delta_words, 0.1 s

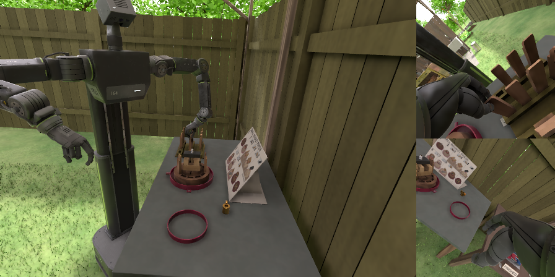R -385 346 591, 1 100 0, 100 -1 -6, 50, tips 13 8 105, 20 70 105, 5 71 105, -8 33 55, -17 32 50. L -89 566 1349, 0 100 0, 100 0 -3, 5, tips 13 -30 104, 20 -48 105, 5 -47 106, -8 -34 53, -18 -33 49. Base. Camera 715, 2 39 92, 100 -5 0

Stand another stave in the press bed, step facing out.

R right 0 close 1t500500500i500500500m500500500r500500500l499500499 L left 4 up 30 near 11 ccw 2 close 5t501494498i500502500m500504499r500500498l501500498 B500500500
